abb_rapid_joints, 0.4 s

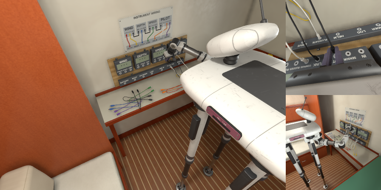R joints 60 89 -68 98 75 -87 35, 842 -112 992, 49 1 -87, -1 100 0, 12. Torso joints 563. Base. Camera -188 524 1705, 69 -24 -68, -42 -90 -11
MoveAbsJ [60.0,89.4,-68.4,98.3,74.9,-87.4,35.2], vmax, fine, tool0;
g_MoveTo 11.6;
Set_torso [563.4];
Set_base [0.0,0.0,0.0];

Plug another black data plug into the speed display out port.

MoveAbsJ [58.8,89.5,-68.5,96.6,74.4,-87.1,34.8], vmax, fine, tool0;
g_MoveTo 0.0;
